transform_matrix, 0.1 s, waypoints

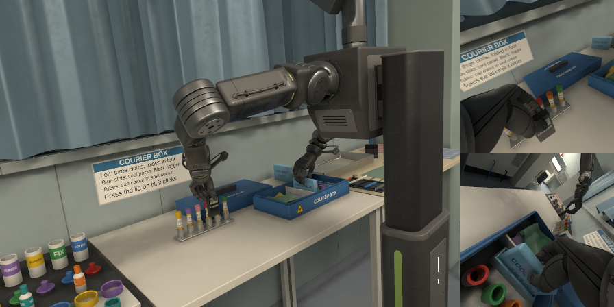R 366 -145 78, 20 2 -98, 1 100 2, 15, tips 13 28 103, 18 55 104, 4 56 104, -10 56 103, -23 55 92. L 402 295 136, -6 -38 -92, -99 16 -1, 11, tips 12 -27 105, 17 -51 106, 4 -50 105, -11 -48 102, -23 -47 92. Base. Camera -464 921 473, 76 -63 -19, -65 -75 -10
right matrix: -0.979 0.008 0.203 0.366 0.012 1.000 0.015 -0.145 -0.203 0.017 -0.979 0.078; gripper: 0.015; thumb: 0.013 0.028 0.103; index: 0.018 0.055 0.104; middle: 0.004 0.056 0.104; ring: -0.010 0.056 0.103; little: -0.023 0.055 0.092
left matrix: -0.155 -0.986 -0.057 0.402 -0.912 0.165 -0.376 0.295 0.381 -0.006 -0.925 0.136; gripper: 0.011; thumb: 0.012 -0.027 0.105; index: 0.017 -0.051 0.106; middle: 0.004 -0.050 0.105; ring: -0.011 -0.048 0.102; little: -0.023 -0.047 0.092
base: 0.000 0.000 0.000

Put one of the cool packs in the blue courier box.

right matrix: -0.979 0.008 0.203 0.365 0.012 1.000 0.016 -0.145 -0.203 0.018 -0.979 0.069; gripper: 0.001; thumb: 0.013 0.050 0.094; index: 0.017 0.040 0.099; middle: 0.004 0.050 0.102; ring: -0.010 0.054 0.102; little: -0.022 0.053 0.092
left matrix: -0.164 -0.985 -0.060 0.402 -0.913 0.175 -0.369 0.295 0.374 -0.006 -0.927 0.136; gripper: 0.000; thumb: 0.011 -0.044 0.099; index: 0.017 -0.040 0.101; middle: 0.003 -0.047 0.103; ring: -0.011 -0.046 0.101
base: 0.000 -0.001 0.000
